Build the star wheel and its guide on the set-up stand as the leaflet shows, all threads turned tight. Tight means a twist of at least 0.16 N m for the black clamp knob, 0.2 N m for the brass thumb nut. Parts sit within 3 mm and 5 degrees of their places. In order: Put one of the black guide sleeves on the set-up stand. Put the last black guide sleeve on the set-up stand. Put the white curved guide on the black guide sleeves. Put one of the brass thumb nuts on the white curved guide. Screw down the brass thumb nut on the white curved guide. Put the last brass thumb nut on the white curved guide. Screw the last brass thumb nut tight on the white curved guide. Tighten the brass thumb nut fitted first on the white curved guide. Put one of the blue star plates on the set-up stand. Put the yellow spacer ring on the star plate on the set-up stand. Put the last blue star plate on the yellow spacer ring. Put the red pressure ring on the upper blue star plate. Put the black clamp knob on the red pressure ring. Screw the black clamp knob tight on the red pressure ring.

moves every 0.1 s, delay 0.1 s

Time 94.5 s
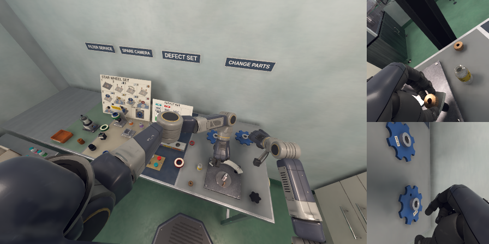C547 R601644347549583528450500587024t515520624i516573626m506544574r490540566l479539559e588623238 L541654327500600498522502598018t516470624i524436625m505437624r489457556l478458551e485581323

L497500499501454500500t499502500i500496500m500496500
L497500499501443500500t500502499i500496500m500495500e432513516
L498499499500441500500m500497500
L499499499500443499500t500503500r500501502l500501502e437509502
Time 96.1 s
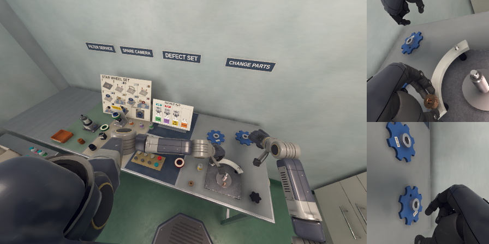C547 R602644347549583528450500587024t515520624i516573626m506544574r490540566l479539559e589623238 L542654326501600501422501438023t515472624i524434625m506435625r490460566l479461560e440600321

L500499499501447500500t500496500e547522485
L499500499500485501500t501497499i500501499m500501499
L499501500500531501500t502489497i499504498m500505497r500500498l500500498e474487510
L498500500500553500500t502482494i499507498m499509496r500500497
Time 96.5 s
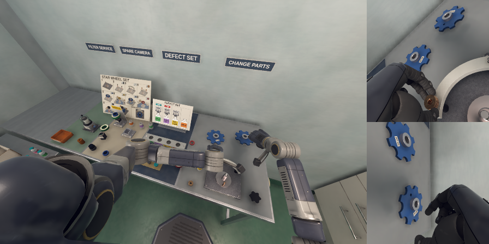C547 R601644347549583528450500587024t515520624i516573626m506544574r490540566l479539559e588623238 L541653327500600501453501412020t515471624i524437625m506437625r490460566l479461560e452609315

L497500499500555500500t502479493i499508498r500500497l501500497e465462522
L498500499500548500500i498509497m499510496r500500497
L499500499500539500500i498511497r500500497l501499497
L500500499500533500500t500483494r500500497
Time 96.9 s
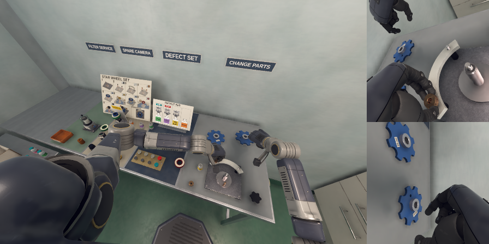C547 R602644347549583528450500587024t515520624i516573626m506544574r490540566l479539559e589623238 L542654326501600501405501467016t516468624i524436625m505437625r490460562l479461557e439595323

L499500500500531500500t500482494r500500497l500500498
L499500500500531500500r500499497l500500498
L499500500500531500500
L499499500500532500500r500499498l500499498
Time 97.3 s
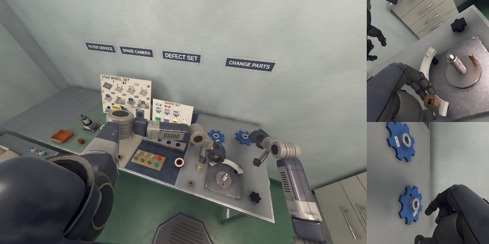C547 R602644347549583528450500587024t515520624i516573626m506544574r490540566l479539559e588623238 L541654327501600500401501514016t516469624i524437625m505438625r490460559l479460554e440584329

L499499500500534500500e518518495
L499500499500541500500
L499500499499549500500t500482494r500499499l500499499
L499500499500555500500
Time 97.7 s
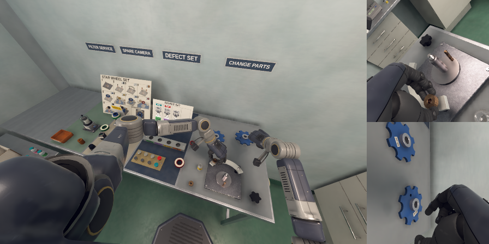C547 R602644347549583528450500587024t515520624i516573626m506544574r490540566l479539559e589623238 L542654327501600499424501564016t515469624i524437625m505438625r490459557l479459552e447589328

L499500499500558500500t500484495i498509497m501509497r499499499l500499499e568486498
L499500499500559501500t500486495i499508497m501508497r499499499
L499500499500558500500t500487496i499507498m500507497e573481482
L498499499500539500500t500494499i500503500m499503499
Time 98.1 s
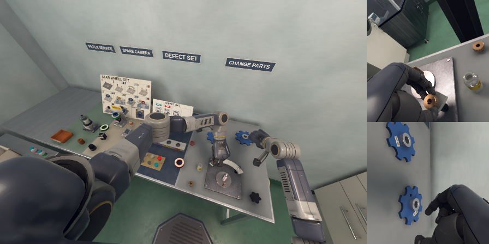C547 R601644347549583528450500587024t515520624i516573626m506544574r490540566l479539559e588623238 L542654326500600498499502600017t515470624i524438625m506438625r490458556l478458551e474585326

L498499499501513500500t500499500i500499500m499499500r501501501
L498500499501482500500t500501500i500498500m500498500
L497501499501456500500t500502500i500497500m500497500e450510517
L497500500500443500500t500503499i500496500m500495500
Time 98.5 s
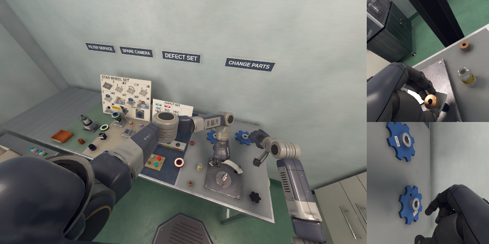C547 R601644347549583528450500587024t515520624i516573626m506544574r490540566l479539559e588623238 L541654326500600499502501600021t515472624i524436625m505436625r491459557l478458551e482583324

L497499500500441500500t500504500i500495500m500495500r500501502l500500502e430513509
L498499499500443499500r499499504l500502505
L499500498500445499500m501498500r499501505l500501503e445505499
L500499499500451499500l501502505
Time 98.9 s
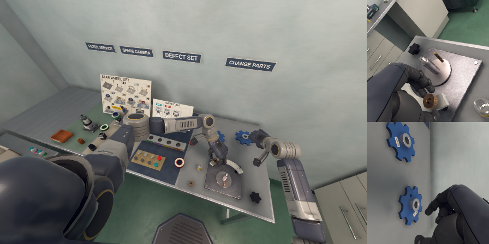C547 R602644347549583528450500587024t515520624i516573626m506544574r490540566l479539559e589623238 L541654326500600499426501567030t515476624i524431625m505431625r490459560l478460554e454588328

L499499499501460499500r500500502l501501504
L499499499500465500500r500500502l501501503
L499499498500467500500r500500502l500500502e488499498
L500500497500467500500r500500502e489521489
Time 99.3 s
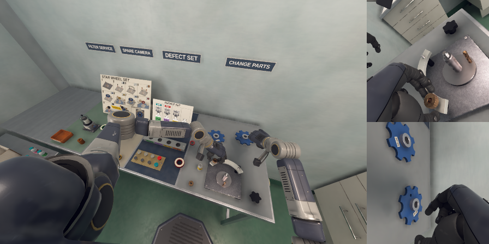C547 R602644347549583528450500587024t515520624i516573626m506544574r490540566l479539559e589623238 L541654327501600500401501513031t514476624i524431625m506431625r490460563l479461559e441585329

L500500498500466499500r500500502e493532484
L500499500500466499500
L500499500500462500500t501495500i500505500m500504500
L500500500501454501500
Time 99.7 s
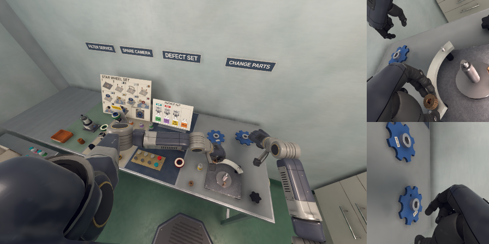C547 R602644347549583528450500587024t515520624i516573626m506544574r490540566l479539559e589623238 L542654326502600500407502464031t514476624i524431625m506431625r490460566l478461560e437596323

L500500500501448500500i500505500m500504500e532536478
L500499500501443500500t500496500i500505500m500504500
L499500500501455501500t500496500m500504500
L499500499501500501500t500498500i499501500m499500500e502499501
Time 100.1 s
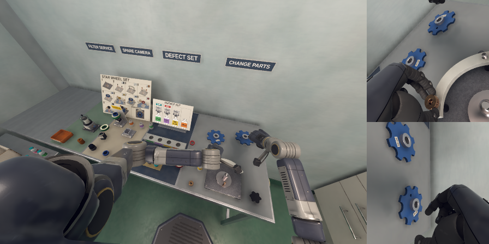C547 R602644347549583528450500587024t515520624i516573626m506544574r490540566l479539559e589623238 L542653326501600501458502409020t515471624i524437626m506436625r490460566l478461560e450611313

L499501500500540501500t502491497i498504498m500503498r500500499l501500499e466482514
L497500500500554500500t503483494i498508497m500507497r500500497l501500497
L497500500500554500500t501479493i499509497m500508497e467463523
L498500500500547500500i499511497m500509497r500500497l501500497
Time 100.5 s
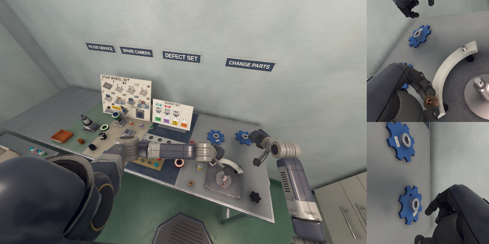C547 R602644347549583528450500587024t515520624i516573626m506544574r490540566l479539559e589623238 L542654326501600501418501442017t517469624i523437625m506436625r490460564l479461558e443606316

L499499500500539500500t499482494r500500497l501500498
L499499500500535500500l500500498
L499500500500534500500m499510496r500500497l500500498
L499500501500534499500
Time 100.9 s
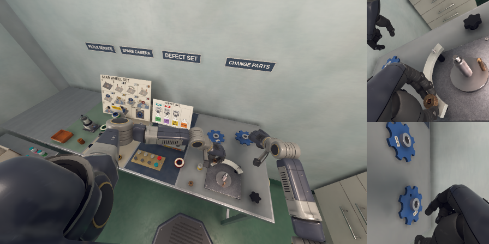C547 R601644347549583528450500587024t515520624i516573626m506544574r490540566l479539559e588623238 L541654326501600501400501497016t516468624i524438625m507436625r490460561l479461555e438591326

L499499501499534499500r500499497l500499498
L499499500499535500500
L500499500500540500500e529510499
L500500500500546500500t499482494r500499499l500499498
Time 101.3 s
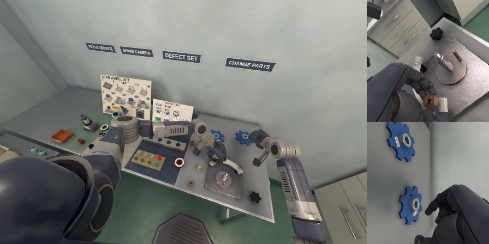C547 R602644347549583528450500587024t515520624i516573626m506544574r490540566l479539559e588623238 L541654326501600500411501546016t516468624i524438625m506437625r490459558l479460553e443589327

L499500500500552500500
L500500500500557500500
L500500499500559500500r499499499l500499499
L500500499500560500500e575477486
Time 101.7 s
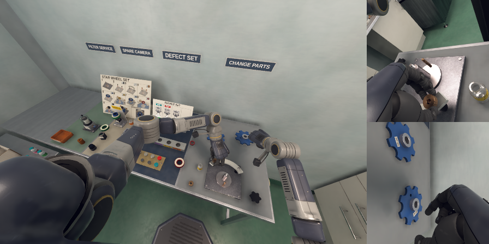C547 R602644347549583528450500587024t515520624i516573626m506544574r490540566l479539559e588623238 L541654327500600499471501596016t515468624i524438625m506437625r490458557l478459551e464589327

L500499499500546501500
L500498498500522501500
L499499498500506500500
hold
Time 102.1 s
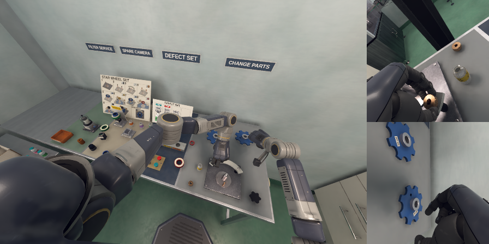C547 R601644347549583528450500587024t515520624i516573626m506544574r490540566l479539559e588623238 L541654327499600498524502597016t515469624i524439625m506437625r490458556l478458550e486582322

hold
hold
L499499498500499500500t500486496i499507498m500507498r500499500
L499499498500494500500t500495499i499502499m500502499r500499500
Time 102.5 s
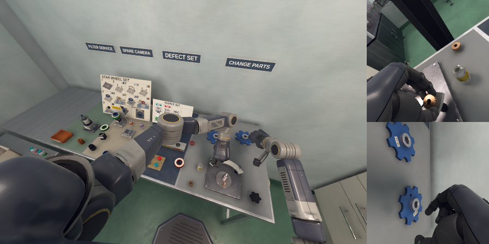C547 R601644347549583528450500587024t515520624i516573626m506544574r490540566l479539559e588623238 L541654326499600498524502597016t515469624i524439625m506437625r490458556l478458550e486582322

L499500499500474500500t500501500i500499500m500499500r500501500
L499500499501453499500t500502500i500498500m500498500r500501500e446511518
L498500499501443499500t500503500i500497500m500497500
L497499499500441499500t500504500i500496500m500496500e431516506
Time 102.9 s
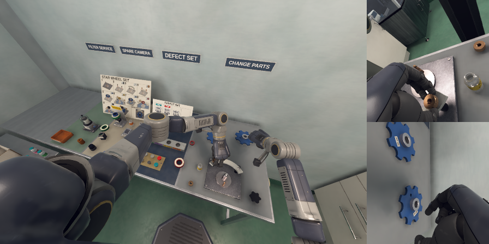C547 R601644347549583528450500587024t515520624i516573626m506544574r490540566l479539559e588623238 L541654327500600500476500597021t514472624i524436625m506435625r490458556l478458550e474585326

L499499499499443499500t500504500i499493500m500495500r500501504l500502504
L499499499500447499500i500495500m500497500l500501503e449506497
L499499499500453500500r500501507l501502506
L500499498500458500500t501501500l501501502
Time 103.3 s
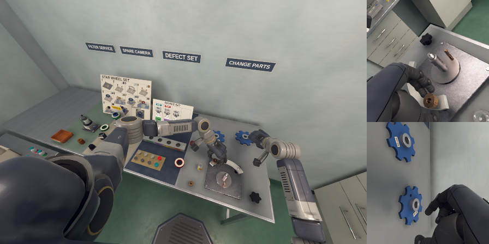C547 R602644347549583528450500587024t515520624i516573626m506544574r490540566l479539559e589623238 L541654327501600500412501548031t514476624i524430625m506431625r490459560l478459554e447590327

L500500498500462499500m501500500r500500504l500500502e481506494
L500499498500463499500r500500502l500500502e485524485
L500499498500463500500r500500502
L500499500500463500500e500529482
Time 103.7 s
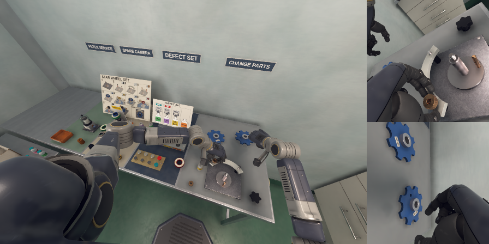C547 R602644347549583528450500587024t515520624i516573626m506544574r490540566l479539559e589623238 L541654326501600500400501493031t515476624i524430625m507431625r490459565l478460557e437594324

L500500500500460500500t500495500i499505500m500504500l501501502
L499500500500453500500
L500500500501447500500i500505500m500504500e531533477
L500500500501443501500t500496500i500505500m500504500
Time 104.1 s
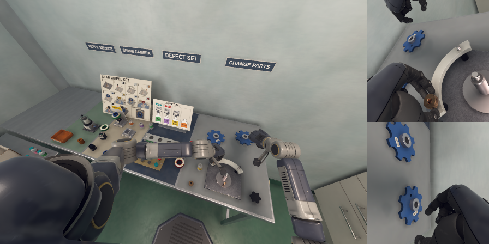C547 R602644347549583528450500587024t515520624i516573626m506544574r490540566l479539559e589623238 L542654326502600500424501435023t515472624i523434625m507434625r490460566l479461559e440608314

L499500500501452501500t500496500m500504500
L499501499501495501500t500499500i500501500m500499500e505501499
L498501500501537501500t501491497i499503498m499503498r500500499l500499499
L497500500500554500500t502484495i499507497m499506497r500500497l501500497e458476519
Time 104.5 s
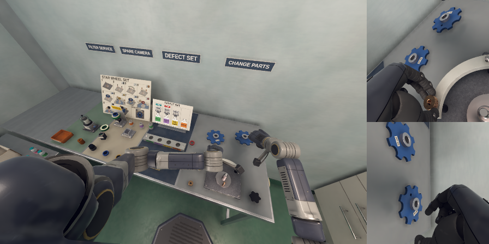C547 R601644347549583528450500587024t515520624i516573626m506544574r490540566l479539559e588623238 L541654327501600502450502414020t515472625i524437625m507436625r490460566l479461559e451615310

L497500500500555500500t501480493i499509497m499509497l501500497
L498500500500549500500r500500497l501499497
L499500500500542500500i498511497m500509497r500500497l501500497
L499500500500538500500l500500498
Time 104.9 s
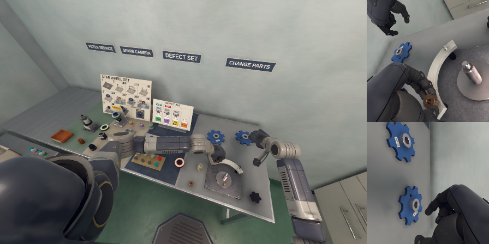C547 R602644347549583528450500587024t515520624i516573626m506544574r490540566l479539559e589623238 L542654326501600501404501472016t516468623i524437625m505436625r490460562l479460556e438603318

L499499501500537500500r500500497l500500498
L499499501500537500500
L499500501499537500500t499483494r500499497l500499498
L500499501499540500500e527507501
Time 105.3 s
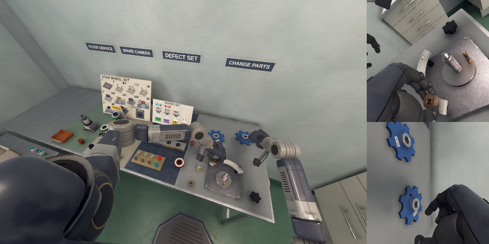C547 R602644347549583528450500587024t515520624i516573626m506544574r490540566l479539559e588623238 L541654326501600500403501526016t516468624i524437625m506437625r490460559l479460553e439592325

L500500500500547500500
L499500500500553500500r500499498l500499499
L500500500500558500500
L500500500499560500500
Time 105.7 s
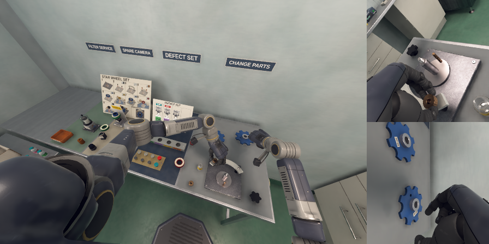C547 R602644347549583528450500587024t515520624i516573626m506544574r490540566l479539559e589623238 L541654327501600500444501583016t515468623i524438625m506436625r490458557l478459552e455593326

L500500499499561500500m500510496r499499499l500499499e575475489
L500499498500553500500t500489497i499507498m500506498r500499500
L500498498500529500500t500497500i500501500m500501500r500500501l500500501
L499499498500501500500t500501500i500498500m500499500r500501500l500501501
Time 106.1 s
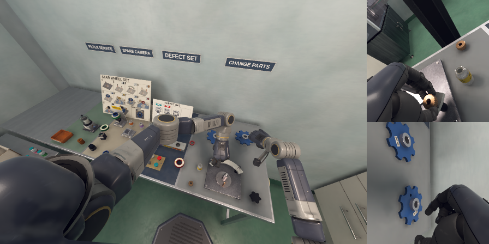C547 R601644347549583528450500587024t515520624i516573626m506544574r490540566l479539559e588623238 L541654327500600499520501598017t515469624i524438625m506437625r490458556l478458551e482584323

L499500499500471500500t500501500i500497500m500497500e471506511
L498500499500450500500t500502499i500496500m500496500
L498499499500442500500t500503500i500496500m500496500e433518510
L499498498500442499500m500497500
